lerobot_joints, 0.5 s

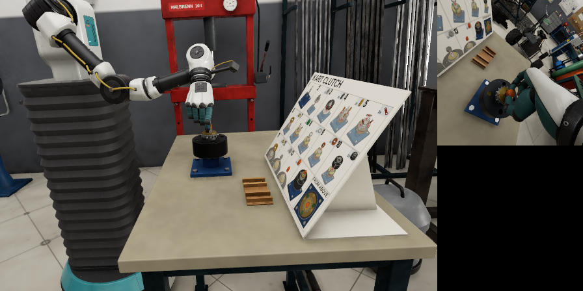R joints 36 8 69 -31 -100 78, 531 -400 974, -1 0 -100, 1 -100 0, 5, tips 18 33 107, 18 59 108, 6 45 63, -10 43 56, -22 41 51. Torso joints 443. Base. Camera 577 -1161 1185, -2 95 -32, 100 0 -5
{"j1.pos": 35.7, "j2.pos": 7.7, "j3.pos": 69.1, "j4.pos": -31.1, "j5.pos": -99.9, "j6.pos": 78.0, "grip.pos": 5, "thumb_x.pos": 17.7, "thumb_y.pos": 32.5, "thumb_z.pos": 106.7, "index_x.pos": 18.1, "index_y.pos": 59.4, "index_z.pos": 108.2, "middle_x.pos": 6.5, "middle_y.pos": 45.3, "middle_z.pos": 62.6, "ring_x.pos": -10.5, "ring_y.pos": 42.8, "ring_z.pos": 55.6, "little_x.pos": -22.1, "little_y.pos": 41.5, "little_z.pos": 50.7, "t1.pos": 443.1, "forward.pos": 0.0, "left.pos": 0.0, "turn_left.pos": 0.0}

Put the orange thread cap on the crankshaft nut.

{"j1.pos": 35.8, "j2.pos": 7.7, "j3.pos": 69.3, "j4.pos": -31.1, "j5.pos": -100.2, "j6.pos": 77.9, "grip.pos": 15, "thumb_x.pos": 16.9, "thumb_y.pos": 24.4, "thumb_z.pos": 107.0, "index_x.pos": 17.0, "index_y.pos": 68.0, "index_z.pos": 108.2, "middle_x.pos": 6.5, "middle_y.pos": 44.8, "middle_z.pos": 64.1, "ring_x.pos": -9.9, "ring_y.pos": 41.9, "ring_z.pos": 56.6, "little_x.pos": -21.4, "little_y.pos": 40.6, "little_z.pos": 51.3, "t1.pos": 443.2, "forward.pos": 0.0, "left.pos": 0.0, "turn_left.pos": 0.0}
